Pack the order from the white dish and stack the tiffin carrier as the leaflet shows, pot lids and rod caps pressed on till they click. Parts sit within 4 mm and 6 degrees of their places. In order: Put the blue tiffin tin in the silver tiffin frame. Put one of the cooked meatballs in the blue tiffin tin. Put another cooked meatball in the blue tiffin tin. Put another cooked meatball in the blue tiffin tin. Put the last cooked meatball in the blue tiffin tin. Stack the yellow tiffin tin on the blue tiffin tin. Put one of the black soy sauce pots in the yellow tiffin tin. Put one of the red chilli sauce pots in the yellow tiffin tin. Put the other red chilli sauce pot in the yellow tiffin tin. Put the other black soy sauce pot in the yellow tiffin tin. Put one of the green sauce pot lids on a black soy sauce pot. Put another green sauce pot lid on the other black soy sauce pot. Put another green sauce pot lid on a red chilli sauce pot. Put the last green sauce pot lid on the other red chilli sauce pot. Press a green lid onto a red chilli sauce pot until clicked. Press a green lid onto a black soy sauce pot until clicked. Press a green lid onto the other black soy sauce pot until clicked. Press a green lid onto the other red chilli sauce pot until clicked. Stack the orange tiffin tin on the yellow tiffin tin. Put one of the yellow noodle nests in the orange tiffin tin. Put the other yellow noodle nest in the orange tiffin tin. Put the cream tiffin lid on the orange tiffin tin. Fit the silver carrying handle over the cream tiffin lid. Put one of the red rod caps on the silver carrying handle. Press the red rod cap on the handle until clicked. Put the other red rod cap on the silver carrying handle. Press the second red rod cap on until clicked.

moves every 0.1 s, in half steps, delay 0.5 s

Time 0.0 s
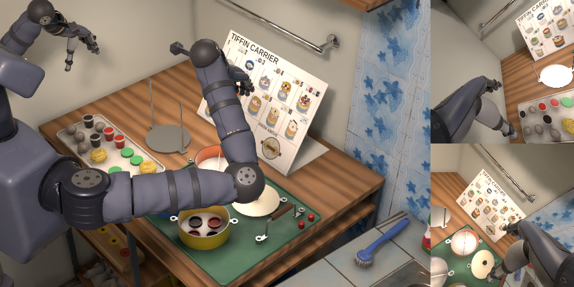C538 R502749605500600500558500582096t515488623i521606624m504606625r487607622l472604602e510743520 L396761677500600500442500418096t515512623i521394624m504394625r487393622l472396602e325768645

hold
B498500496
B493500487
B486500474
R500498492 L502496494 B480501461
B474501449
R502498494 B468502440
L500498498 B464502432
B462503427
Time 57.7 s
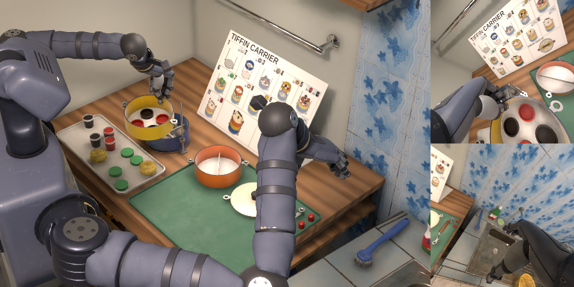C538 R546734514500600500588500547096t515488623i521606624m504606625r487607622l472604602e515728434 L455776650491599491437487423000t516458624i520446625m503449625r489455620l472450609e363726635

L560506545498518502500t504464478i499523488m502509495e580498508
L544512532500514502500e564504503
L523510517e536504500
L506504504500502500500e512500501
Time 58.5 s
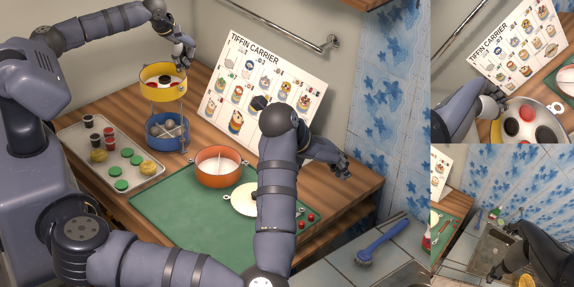C538 R546735514500600500588500547096t515488623i521606624m504606625r487607622l472604602e515728433 L469772680485598489418481445000t516458624i521446625m504449625r489455620l472450609e384725637

L504498500498508502500
L506500502496516502500
L506516500498514502500
L502534500t502464479
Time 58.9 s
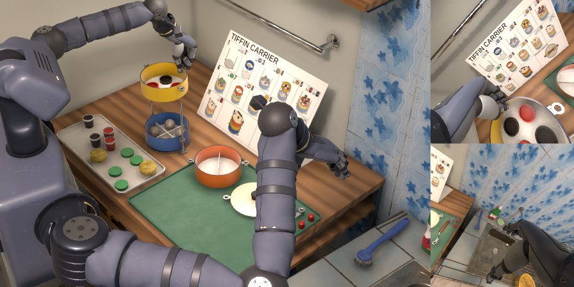C538 R546734514500600500588500547096t515488623i521606624m504606625r487607622l472604602e515728433 L469772680485598489418481446000t516458624i522446625m504449625r489455620l472450609e385725637

L500544500
L498540500
L498524498
hold
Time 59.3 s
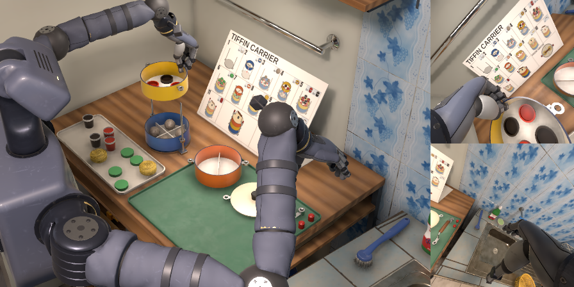C538 R546734514500600500588500547096t515488623i521606624m504606625r487607622l472604602e515728433 L470772680483598489415480452000t516458624i522446625m504449625r489455620l472450609e387725637

hold
L500498500
hold
L500500500498498502500
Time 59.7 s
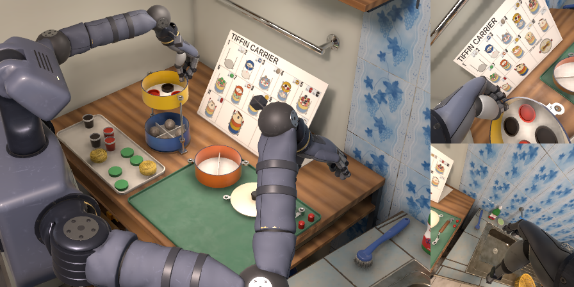C538 R546734514500600500588500547096t515488623i521606624m504606625r487607622l472604602e515728433 L470781680483598489414480453000t516458624i522446625m504449625r489455620l472450609e387728637

L500502498
L500506498
L500512498
L498514498
L498518498
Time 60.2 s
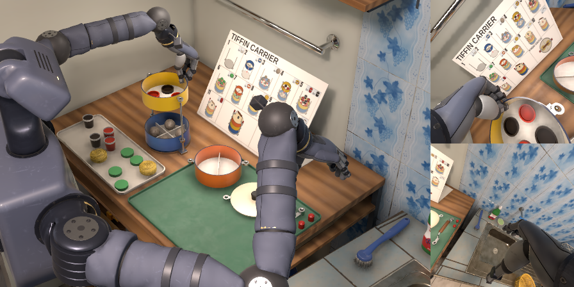C538 R546734514500600500588500547096t515488623i521606624m504606625r487607622l472604602e515728433 L470782680483598489414480453000t516458624i522446625m504449625r489455620l472450609e387729637

L498526500
L500536500
L502552500
L500564498
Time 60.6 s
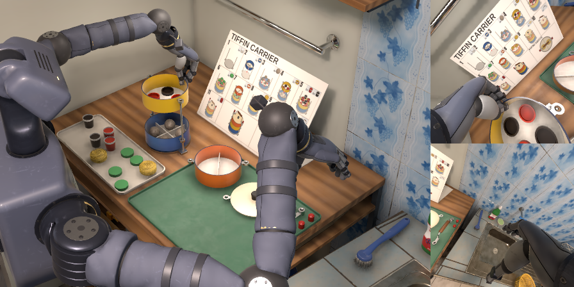C538 R546734514500600500588500547096t515488623i521606624m504606625r487607622l472604602e515728433 L470784680482598489415479452000t516458624i522446625m504449625r489455620l472450609e387729637

L500566498
L500560500e512516497
L500548500
L500534498
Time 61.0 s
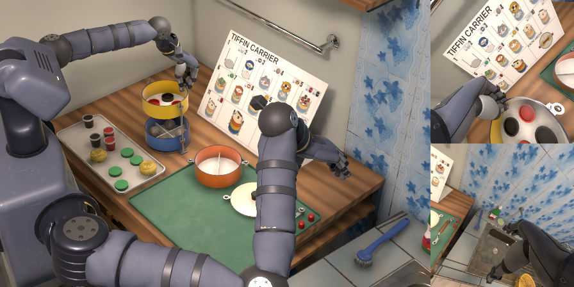C538 R546734514500600500588500547096t515488623i521606624m504606625r487607622l472604602e515728433 L470791680482598489415479452000t516458624i522446625m504449625r489455620l472450609e387731637

L500518498
hold
hold
Lt501464479r500502498
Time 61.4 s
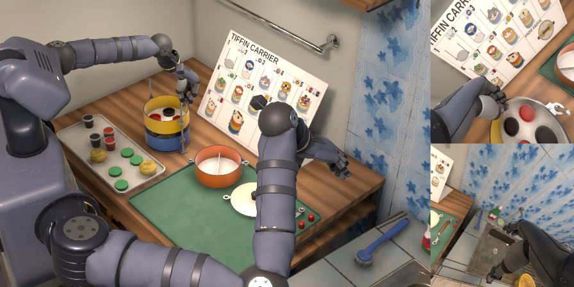C538 R546734514500600500588500547096t515488623i521606624m504606625r487607622l472604602e515728433 L470805680482598488415479452000t516458624i522446625m504449625r489455620l472450609e389736636

Lt500472486i498517492m501507497r500502499
Lt500490496i499506498m500502499r500501500
Lt500501500i500499500m500499500r500499501l500499500
Lt500502500i499498500m500498500r500497500l500497500
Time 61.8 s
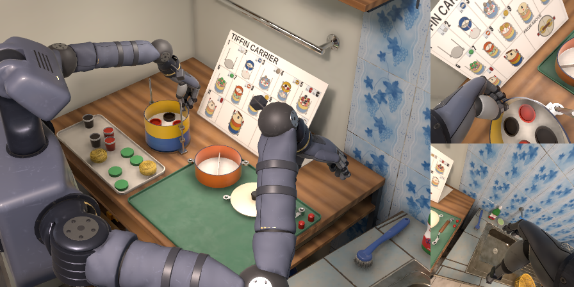C538 R546734514500600500588500547096t515488623i521606624m504606625r487607622l472604602e515728433 L470808680482598489415479452000t516458624i522446625m504449625r488455620l472450609e390738636

Lt500502500i500497500m500496500r500495500l500496500
Lt500503499i500496500m500496500r500495500l500495500
Lt499507500i500492500m500492500r500487501l500491500
Li500495500r500488501
Li499498500r499491501l500493500
hold
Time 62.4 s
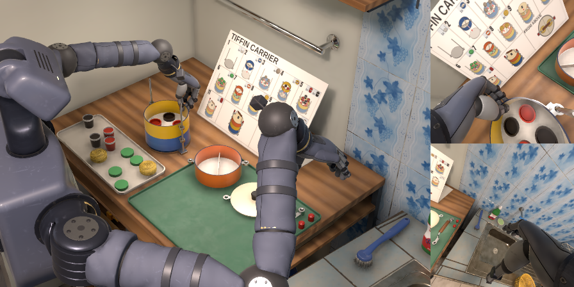C538 R546734514500600500588500547096t515488623i521606624m504606625r487607622l472604602e515728433 L470808680482598488415479452001t517461624i522444625m504447625r488453620l473448609e390738636

L500494498500500498500
L500464498r500499500l500499500
L498438500
L498452500500502500500
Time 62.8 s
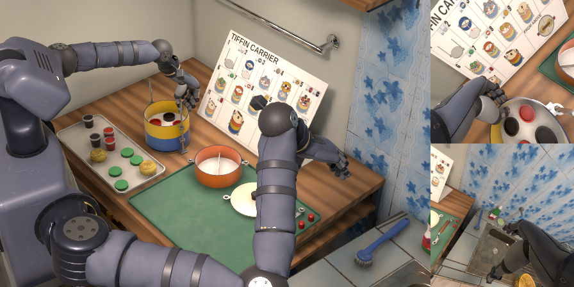C538 R546734514500600500588500547096t515488623i521606624m504606625r487607622l472604602e515728433 L470808680482598488415479452014t516468624i522438625m504439625r488440621l473439609e390738636

L498482500
hold
hold
hold
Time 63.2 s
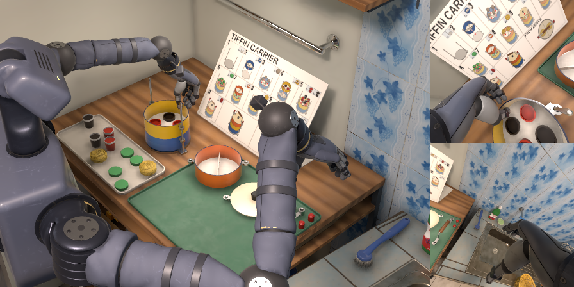C538 R546734514500600500588500547096t515488623i521606624m504606625r487607622l472604602e515728433 L470803679483598488415480452015t516468624i521438625m504438625r487438621l472436609e389737636

Lt499504501i500494502m500503498r500501500
Lt499518503i499479503m500514486r501511492l502505498
Lt499532501i496466500m501518468r502522474l505518488
Lt500536497i495466496m502511460r502519459l507526468
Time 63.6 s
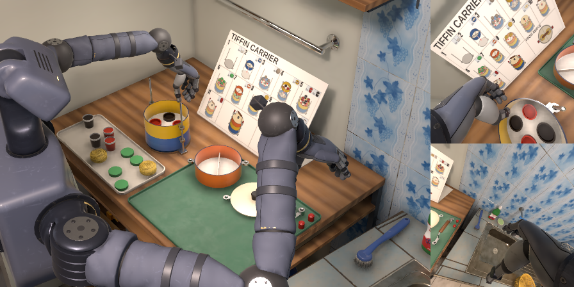C538 R546734514500600500588500547096t515488623i521606624m504606625r487607622l472604602e515728433 L470799680483598488414479453015t516468624i521438625m504438625r488438621l472436609e388734637

Lt501526496i496478495m501502469r501507460l504517459
Lm501500484r500500475l501504470
Lm500501493r500500492
Lr500500498l500500497
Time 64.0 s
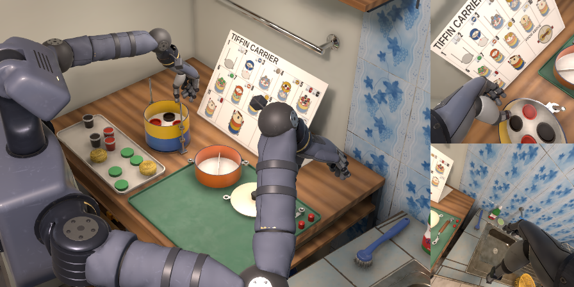C538 R546734513500600500588500547096t515488623i521606624m504606625r487607622l472604602e515728433 L470799680483598488414479453029t515480627i520423628m504449615r488446616l474440607e388734637

Lm500500499r500500498l500500498
hold
L498486498t500494501i500514502r500500497l500500497
L492452492502502498500t500488501i500519502
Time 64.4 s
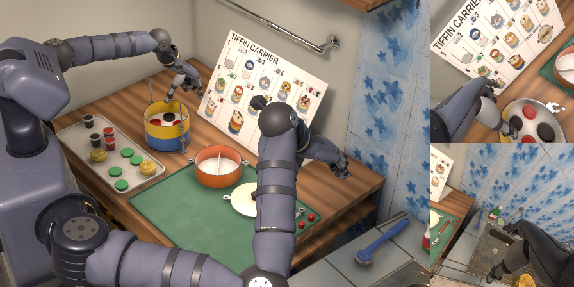C538 R546734514500600500588500547096t515488623i521606624m504606625r487607622l472604602e515728433 L470799680483598488414479453071t515512623i515394623m506456576r490460570l479461564e388735637

L477428481504504496500t500487501i500516501r500500499
L452430462502506494500t500487500i500512500
L430450451502506494500t500487500i500512500
L413476448502506494500t500487500i500505500
L402494457502506494500t500490500i500504500
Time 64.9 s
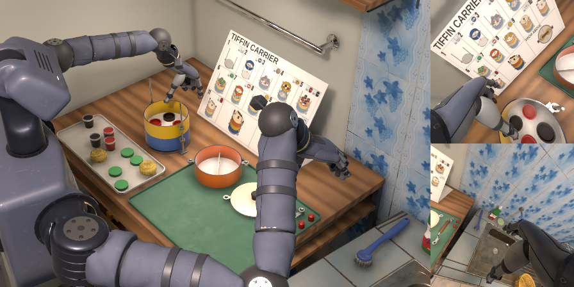C538 R546734514500600500588500547096t515488623i521606624m504606625r487607622l472604602e515728433 L470798679483598488414479453068t515511623i515398624m506457575r490460567l478461561e388734637

L395500477502506494500t500493500i500509499m500500499r500500499l501500499
L392502499500506496500t500501500i500501500m500500499r501500500l501500500
L391502519500506496500t500496500i500504500r501500500
L393502533502506494500t500499500i500497500m500500501r500500501
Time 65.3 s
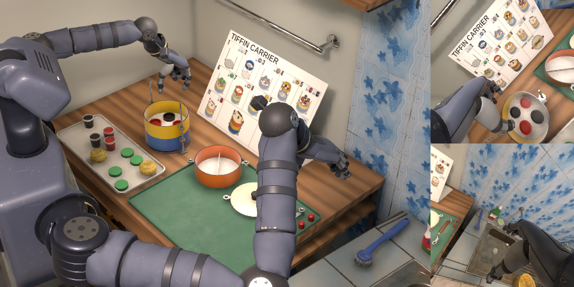C538 R546734513500600500588500547096t515488623i521606624m504606625r487607622l472604602e515728433 L461785673486599492412484455040t515493624i515419625m506457575r490460566l478461560e372729636

L396500539502504494500e436490463
L396500541502504496500e446498466
L398500541502506496500
L400508541502506494500
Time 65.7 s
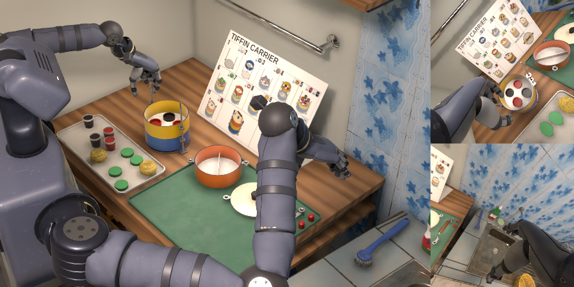C538 R546734514500600500588500547096t515488623i521606624m504606625r487607622l472604602e515728433 L439784668490599494409489459027t515484624i515427625m506457574r490460566l479461559e349725630

L402526539504506494500
L414546536504506496500
L433572527504506496500
L457590518504506496500
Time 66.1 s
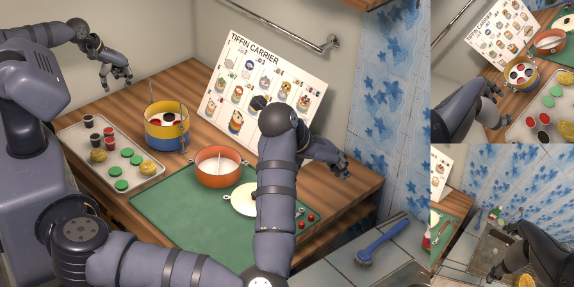C538 R546734514500600500588500547096t515488623i521606624m504606625r487607622l472604602e515728434 L417784676494600496408493462027t515482624i515424625m506457575r490460566l479461560e335723622

L478598509504506496500
L492594502504506496500
L498578500502504496500
L500556500502502496500
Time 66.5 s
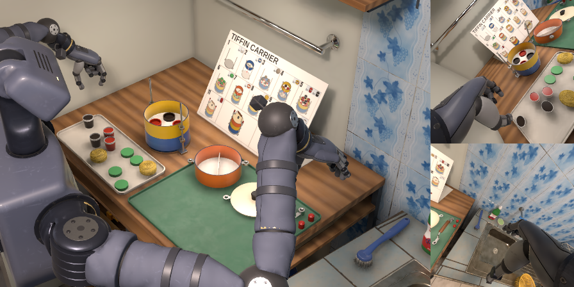C538 R546734513500600500588500547096t515488623i521606624m504606625r487607622l472604602e515728433 L396789684498600498406498466027t515483624i515424625m506457575r490460566l479461560e329723617

L500528500
hold
hold
hold
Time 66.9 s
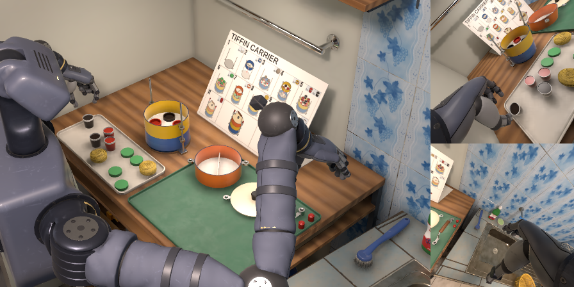C538 R546734514500600500588500547096t515488623i521606624m504606625r487607622l472604602e515728433 L391809687502600500404502471027t515483624i515424625m506457575r490460566l479461560e332726620

hold
L500516498500502502500
L500530498
L502532500
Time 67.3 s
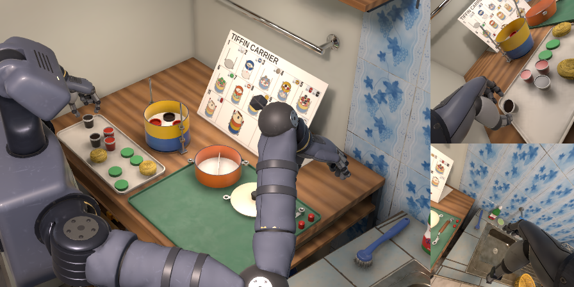C538 R546734514500600500588500547096t515488623i521606624m504606625r487607622l472604602e515728433 L391817687504600501404504471027t515483624i515424625m506457575r490460566l479461560e335728622

L500526500
L500514500
hold
hold
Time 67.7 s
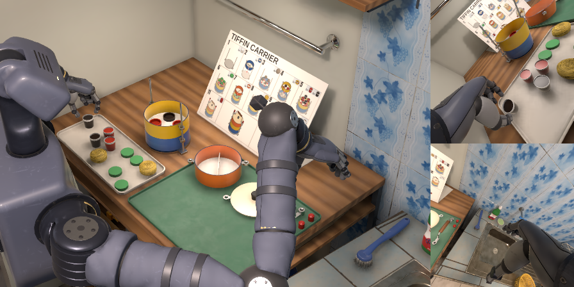C538 R546734514500600500588500547096t515488623i521606624m504606625r487607622l472604602e515728433 L390818686503600501404504472027t515483624i515424625m506457575r490460566l479461560e336728623

hold
L500484498
L500468500
L498464500
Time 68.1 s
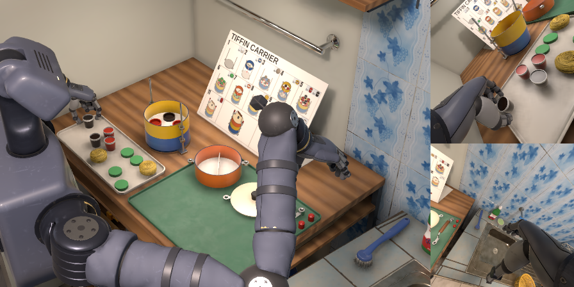C538 R546734514500600500588500547096t515488623i521606624m504606625r487607622l472604602e515728433 L391823687503600501404503472027t515483624i515424625m506457575r490460566l479461560e339729625

L500472500
L500486500
hold
hold
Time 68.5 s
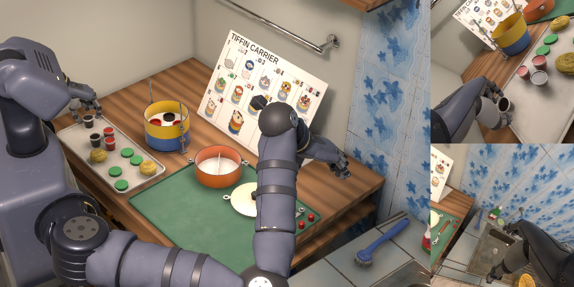C538 R546734514500600500588500547096t515488623i521606624m504606625r487607622l472604602e515728433 L391821687503600501404503472027t515483624i515424625m506457575r490460566l479461560e339728624

hold
L500514500
L500530500498498500500
L500534500
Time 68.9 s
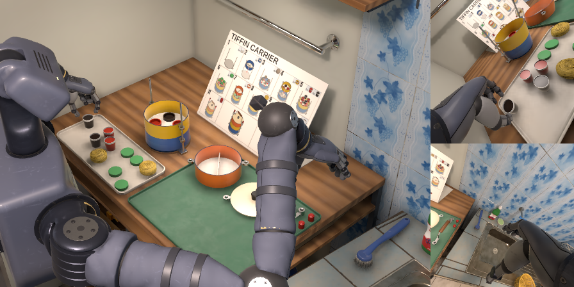C538 R546734513500600500588500547096t515488623i521606624m504606625r487607622l472604602e515728433 L390816687503600501404503472027t515483624i515424625m506457575r490460566l479461560e335728622

L500526500
L500514500
hold
hold
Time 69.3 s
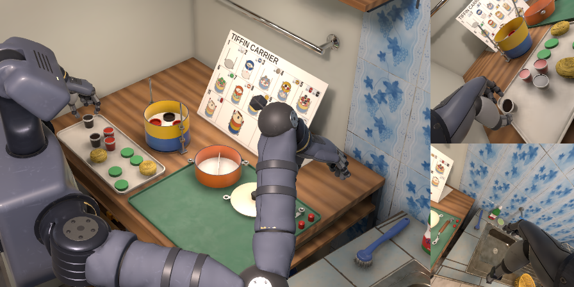C538 R546734513500600500588500547096t515488623i521606624m504606625r487607622l472604602e515728433 L390818686503600501404503472027t515483624i515424625m506457575r490460566l479461560e336728623

hold
L500484500
L500468500
L498464500
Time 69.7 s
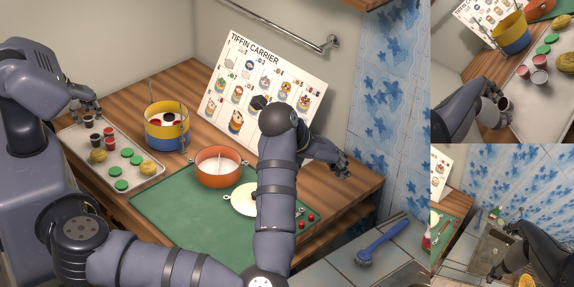C538 R546734514500600500588500547096t515488623i521606624m504606625r487607622l472604602e515728433 L390823687503600500404503471027t515483624i515424625m506457575r490460566l479461560e340728625

L500472500
L500486500
hold
hold
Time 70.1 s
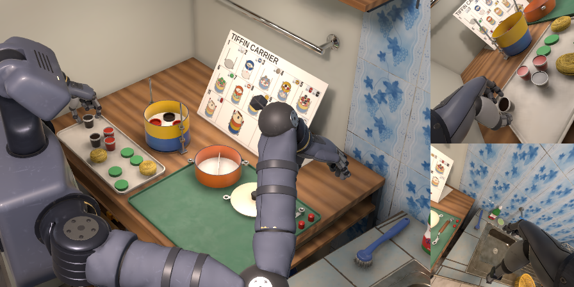C538 R546734514500600500588500547096t515488623i521606624m504606625r487607622l472604602e515728433 L391821687503600500404503471027t515483624i515424625m506457575r490460566l479461560e339728625

hold
L500514498502500498500
L500530498502502498500
L502534500
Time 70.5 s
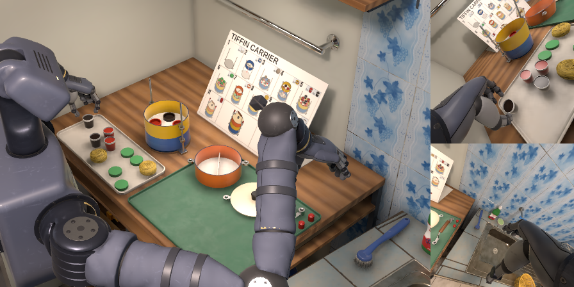C538 R546734513500600500588500547096t515488623i521606624m504606625r487607622l472604602e515728433 L390816687503600500404503471027t515483624i515424625m506457575r490460566l479461560e336728622

L502528502
L500516502
L498504500
hold
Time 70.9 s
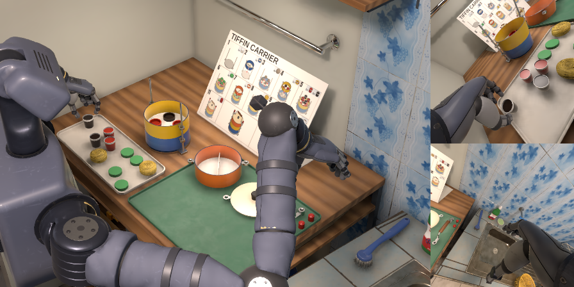C538 R546734513500600500588500547096t515488623i521606624m504606625r487607622l472604602e515728433 L390818686504600501404504471027t515483624i515424625m506457575r490460566l479461560e336728623

hold
L500484498
L500468500
L498464500
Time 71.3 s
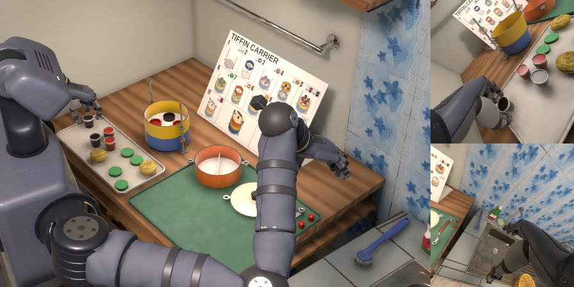C538 R546734514500600500588500547096t515488623i521606624m504606625r487607622l472604602e515728433 L391823687504600501404504472027t515483624i515424625m506457575r490460566l479461560e340729625

L500472498
L500486500
L500496500
hold
